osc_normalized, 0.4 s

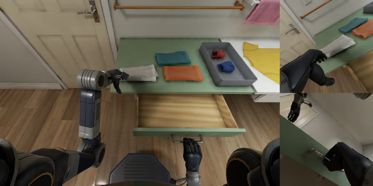R 249 -248 711, 97 0 -23, 23 1 97, 0, tips 15 43 123, 17 54 125, 5 52 124, -13 56 121, -28 59 109. L 488 102 905, 8 -21 -98, -100 0 -8, 72, tips 15 -3 125, 21 -91 126, 4 -91 125, -13 -91 122, -28 -92 108. Base. Head 0 55. Camera 104 0 1381, 57 0 -82, 0 -100 0

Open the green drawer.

[-0.063, 0.000, 0.000, 0.000, 0.000, 0.000, 0.99, 0.000, 0.000, 0.000, 0.000, 0.000, 0.000, 0.000, 0.000, 0.000, 0.000, 0.000, 0.000, 0.000, 0.000, 0.000, 0.000, 0.000, 0.000, 0.000, 0.000, 0.000, -0.52, 0.000, 0.000, 0.000, 0.000, 0.000, 0.000, 0.000, 0.000, 0.000, 0.000, 0.000, 0.000, 0.000, 0.000, 0.000, 0.000, 0.000, 0.000, 0.000, 0.000]
